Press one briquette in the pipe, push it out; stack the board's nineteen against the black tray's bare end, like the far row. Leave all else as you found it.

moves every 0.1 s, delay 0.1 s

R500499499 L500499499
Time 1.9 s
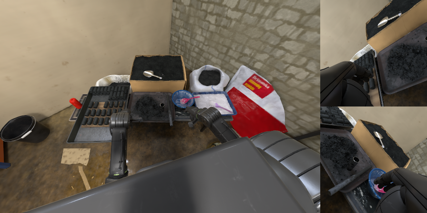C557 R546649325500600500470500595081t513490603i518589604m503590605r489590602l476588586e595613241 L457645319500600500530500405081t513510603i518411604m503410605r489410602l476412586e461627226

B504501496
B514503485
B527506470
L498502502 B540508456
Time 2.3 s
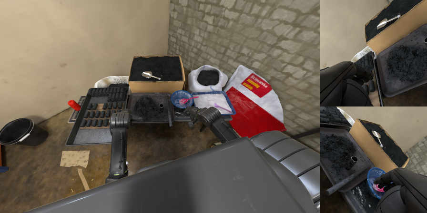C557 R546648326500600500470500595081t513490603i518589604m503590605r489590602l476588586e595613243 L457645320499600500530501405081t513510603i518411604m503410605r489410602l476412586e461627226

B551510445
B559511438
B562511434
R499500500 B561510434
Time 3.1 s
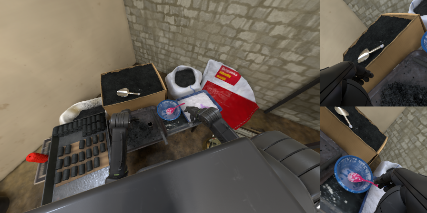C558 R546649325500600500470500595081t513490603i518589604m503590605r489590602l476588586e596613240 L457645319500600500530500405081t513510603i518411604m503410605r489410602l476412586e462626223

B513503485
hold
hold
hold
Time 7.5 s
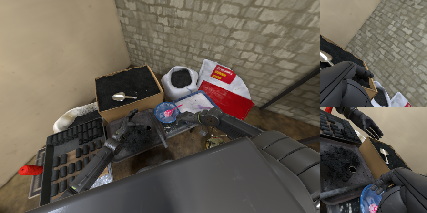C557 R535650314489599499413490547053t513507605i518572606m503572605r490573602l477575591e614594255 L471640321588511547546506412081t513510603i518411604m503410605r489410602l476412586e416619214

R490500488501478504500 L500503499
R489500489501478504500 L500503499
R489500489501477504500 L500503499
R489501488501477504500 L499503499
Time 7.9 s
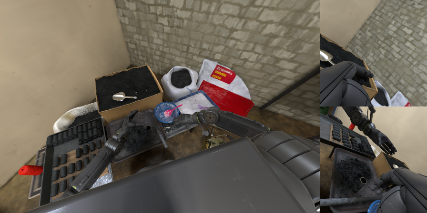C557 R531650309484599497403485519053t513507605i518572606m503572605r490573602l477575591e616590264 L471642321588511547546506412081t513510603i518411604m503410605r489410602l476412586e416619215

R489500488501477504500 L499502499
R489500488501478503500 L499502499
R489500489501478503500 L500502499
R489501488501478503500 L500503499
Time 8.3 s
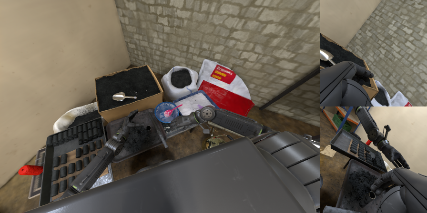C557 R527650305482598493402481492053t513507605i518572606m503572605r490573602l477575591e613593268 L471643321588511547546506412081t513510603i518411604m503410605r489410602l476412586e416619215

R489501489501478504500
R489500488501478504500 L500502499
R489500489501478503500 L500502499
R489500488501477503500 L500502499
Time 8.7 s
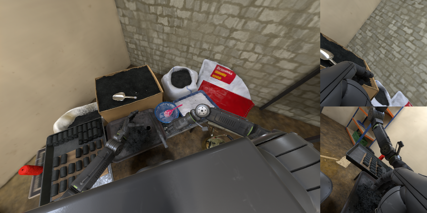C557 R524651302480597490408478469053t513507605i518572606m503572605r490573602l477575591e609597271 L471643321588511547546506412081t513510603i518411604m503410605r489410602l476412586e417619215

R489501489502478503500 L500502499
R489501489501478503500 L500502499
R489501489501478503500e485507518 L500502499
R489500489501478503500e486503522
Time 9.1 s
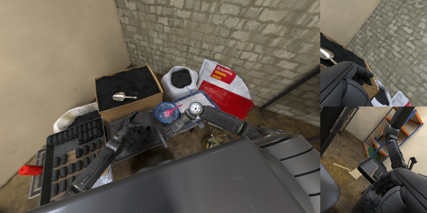C557 R520651298479597486420475445053t513507605i518572606m503572605r490573602l477575591e604601275 L471644321588511547546506412081t513510603i518411604m503410605r489410602l476412586e417619215

R492500492501483503500e490500519 L499501500
R495499495
L500500499
hold
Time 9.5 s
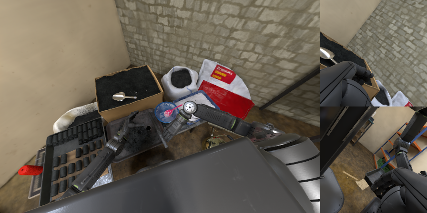C557 R517651295479596483433473431053t513507605i518572606m503572605r490573602l477575591e600602281 L471645321588511547546506412081t513510603i518411604m503410605r489410602l476412586e417619215

R500500499
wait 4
R500500498
hold
hold
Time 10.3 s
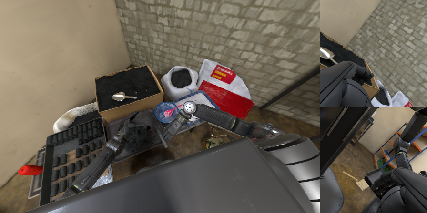C557 R517651295479596483433473431053t513507605i518572606m503572605r490573602l477575591e600602281 L471645321588511547546506412081t513510603i518411604m503410605r489410602l476412586e417619215

R500499499
hold
R500500500
R500504500e499504501 L500503499e503505498
R500509499e499510501 L500509499e503511498
R500516499e500518501 L500517499e502519498
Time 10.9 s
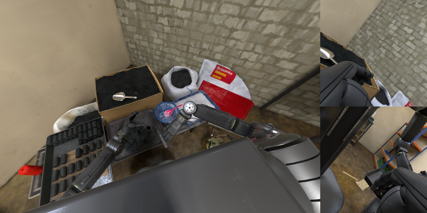C557 R517651295479596483433473431053t513507605i518572606m503572605r490573602l477575591e600602281 L471645321588511547546506412081t513510603i518411604m503410605r489410602l476412586e417620215

R500523499e500524500 L499523499e501524500
R500530499e499528500 L499529499e501526501
R500532499e498528500 L500531499e501527502
R500529499e499527500 L500529499e501526502
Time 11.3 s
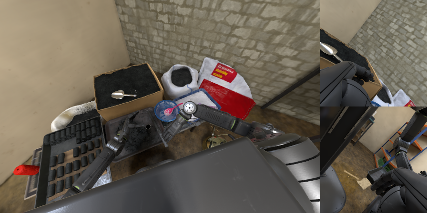C557 R517652295479596483433473431053t513507605i518572606m503572605r490573602l477575591e600602281 L471645321588511547546506412081t513510603i518411604m503410605r489410602l476412586e418620215

R500526499e499526500 L500526499e500526501
R500525499e499526500 L500525499e500526501
R500525499e499526500 L500525499e500526501
R500524500e500525501 L500524500e500526501
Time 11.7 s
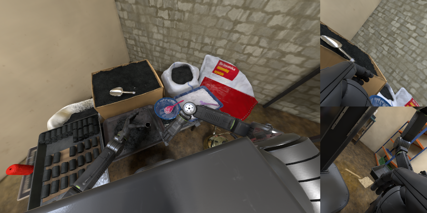C557 R517653295479596483433473431053t513507605i518572606m503572605r490573602l477575591e600602281 L471646321588511547546506412081t513510603i518411604m503410605r489410602l476412586e418620215

R500525500e499526501 L500525500e500526501
R500525499e500526501 L500525500e500526501
R500525499e500526500 L500525499e500526500
R500525499e500526500 L500524499e500526500
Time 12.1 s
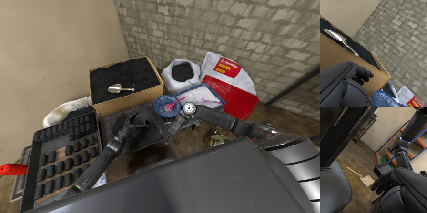C557 R517653295479596483433473431053t513507605i518572606m503572605r490573602l477575591e599602281 L471646321588511547546506412081t513510603i518411604m503410605r489410602l476412586e418620215

R500525499e499526500 L500525499e500526500
R500525499e499526500 L500525499e500526500
R500524499e500525501 L500524499e500526500
R500520500e501524501 L500520499e499525499
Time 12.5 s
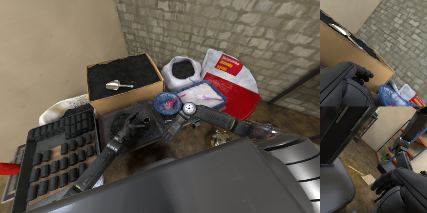C557 R517653295479596483433473431053t513507605i518572606m503572605r490573602l477575591e600602281 L471646321588511547546506412081t513510603i518411604m503410605r489410602l476412586e418620215

R500515500e501520502 L500515500e499521499
L500508500e499513499
Le500505500
hold
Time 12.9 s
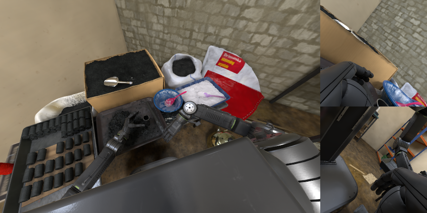C557 R517651295479596483433473431053t513507605i518572606m503572605r490573602l477575591e600602281 L471645321588511547546506412081t513510603i518411604m503410605r489410602l476412586e418620215

hold
hold
R497515496e497501503 L511506504501499500500t500498501i500502501m500502500r500502500l500501501
R494531494e492506503 L523511510t500493501i500507501m500508500r500508500l500505503
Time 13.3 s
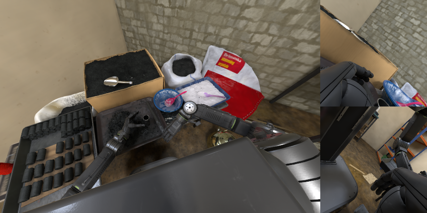C557 R517651295479596483433473431053t513507605i518572606m503572605r490573602l477575591e600602281 L471645321588511547546506412081t513510603i518411604m503410605r489410602l476412586e418620215

R492546492 L534517515500498500500t500494501m500501500r500506500l500504502
R492550491 L537518517t500489502i500506501m500504500r500507500l500506503
R493545491 L534516515500499500500t500498500i500501500r500502500l500501501
R494535493 L527511512t500497500i500503500m500505500r500504500l500502501
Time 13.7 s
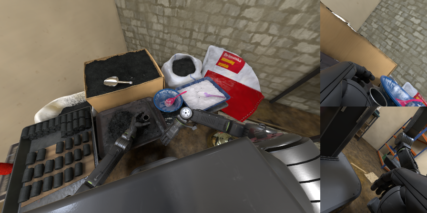C557 R515664293479596482433473431053t513507605i518572606m503572605r490573602l477575591e596605281 L481650325587511548548506412074t513503605i518418606m503414605r490417602l477419589e428624219

R496520495501500499500 L516506507m500505500
Lt500492500i500503500m500503500
L501501500t500479500i500510501m500506500
R500500500 Lt500498500i500501500m500502500
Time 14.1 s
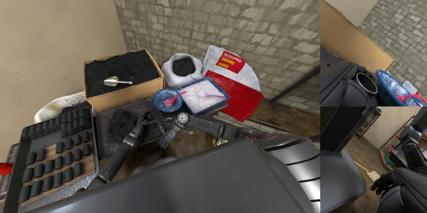C557 R513674291480596483433474431053t513507605i518572606m503572605r490573602l477575591e592609279 L488653329587511548548507413062t513496605i518422606m503421605r490421602l477420590e434626224

Lt500508499i500498499
Li500495499m500498500
Rt508504500i500494500m500494500r500494500l499498500 Lm500499500
Rt515517500i501491501m500491501r499490501l497489502
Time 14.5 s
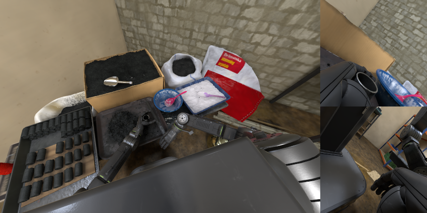C557 R513674291480597483433474431053t513507605i518572606m503572605r490573602l477575591e592609279 L488653329587511548548507413062t513497605i518423605m503422605r490421602l477421590e434626224

Rt514522499i501486499m499488498r498486498l498487502
Rt511529493i501486498m500487497r499487497l499487501
Rt508529489i501486497m501487496r501487496l501487500
Rt505525488i500487496m501488495r502488495l502488499
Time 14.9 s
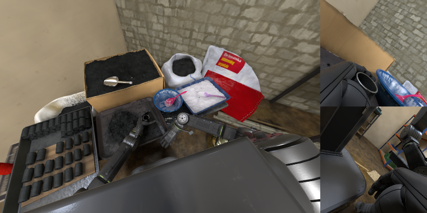C557 R513674291480597483433474431010t530534602i519555604m503557603r488556600l475559593e592609279 L488653329587511548548507413065t513500604i518422605m503422605r490421602l477421590e434626224

Rt504516492i499487495m501488494r502488495l504489498
Ri498488494m500489493r501489494l504489497
Rt503503498i498488493m500489492r501489493l504489496
Ri498489493m500490492r501490493l504490495
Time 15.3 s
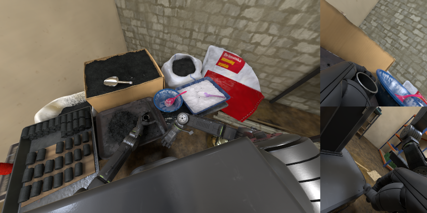C557 R513674291480597483433474431000t535553592i518541599m504543597r490543595l478546591e592609279 L488653329587511548548507413065t513500604i518422605m503422605r490421602l477421590e434626224

Rt502500499i499491493m500491492r501491492l504490495
Rt502500499i499494494m500492491r501492491l504491494
Rt502500499i500497495m500492490r501492491l504491493
Rt502500499i500498496m500493490r501493491l504492493
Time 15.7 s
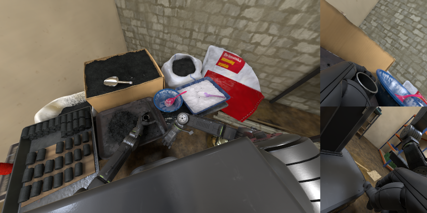C557 R513674291480597483432474431000t537554591i516528590m504531586r491530584l483533585e592609279 L488653329587511548548507413065t513500604i518422605m503422605r490421602l477421590e434626224

Rt502500499i500498496m500494490r501494490l503494494 Lt500496500i500503500m500503500r500503500l500502501
Rt503500499i500499496m500496491r501495490l503497495 L500499500t500490500i500509500m500508500r500508500l500508502
Rt503500499i500499496m500499493r501496491l502499496 L500498500t500487500i500512500m500512500r500512500l500511501
R500499499t503500499i500499496m500500495r500498493l502499497 Lt500487500i500512500m500512500r500512500l500511500
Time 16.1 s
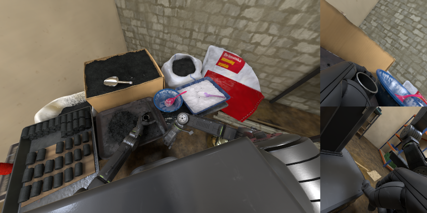C557 R513674291480597483433474431000t540554589i516526585m504523573r493522572l485525577e592609279 L488653329587511548548507413058t513496604i518426605m503425605r490425602l477424591e434626224

Ri500499496m500501496r500500495l502499496 L500500499t500489500i500512500m500512500r500512500l500511500
Rt500501500i500499496m500501496r500501496l502500496 L500500499t500490500i500512500m500512500r500512500l500512500
R500498500499500501500t499500500i500500496m500502496r500501496l502500497 Lt500491500i500512500m500512500r500512500l500513500
R499488499495500502500t500501500i500500496m500502496r500501496l502500496 Lt500491500i500511500m500511500r500511500l500511500
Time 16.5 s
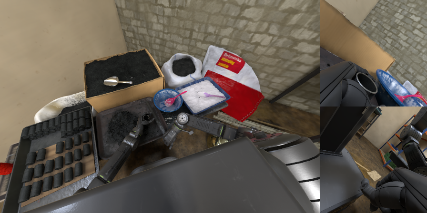C557 R513674291480597483433474431000t543555589i516525579m504524567r493521564l485523572e592609279 L488653329587511548548507413027t513481604i518442605m504441605r490440602l477440592e434626224

R498475498490500503500t501500499i500500496m500502496r500501496l501499496e503493508 Lt500493500i500506500m500506500r500505500l500505500
R496462498485501504500t503500499i500500496m500502497r499502496e506487516 Lt500497499i500503499m500501499r500506500l500503500
R495455499482502505500t503500499i500500496m500502497r499502497e507482522 Lt501484494i499508496m500502498
R494451501480502506500t503500499i500501496m500502497r499502497e507480524 Lt503474488i499514494m500505497l501502499
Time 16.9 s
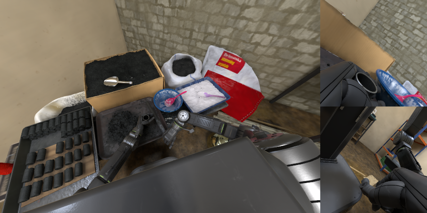C557 R513667290477594474433465434000t544555588i516525574m504527562r493523559l485522568e593607281 L488653329587511548548507413013t513475605i518449606m504451605r490450602l476449592e434626224

R494449503479503506500t503500498i500501496m500502497r500502497e505482520 L499498499t503474487i499514494m500506497l501503499
R492446505479504506500t503501498i500501496m501503497r500502497e504482519 L500490499500498500500t502481491i500512495m500506497r500501500l501504499
R491444507480505506500t503501498i500501496m501503497r500502497e503485515 L499479499500495500500t501484494m500503499r500501500
R490442510480505506500t503501498i500501496m501503497r500502497 L497464499500491500500
